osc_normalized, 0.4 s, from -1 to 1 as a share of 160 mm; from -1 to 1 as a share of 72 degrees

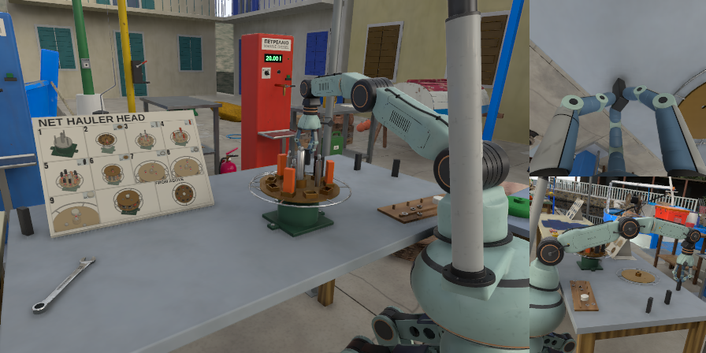R 624 -224 67, 0 0 -100, -20 98 0, 17, tips 0 -12 143, 18 6 145, -17 5 145. Base. Camera -240 896 403, 67 -67 -31, -70 -71 2

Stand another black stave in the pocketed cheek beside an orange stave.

[-0.023, 0.024, 0.120, 0.000, 0.000, -0.021, 0.97, 0.000, 0.000, 0.000, 0.000, 0.000, 0.000, 0.000, 0.000, 0.000, 0.000, 0.000, 0.000]
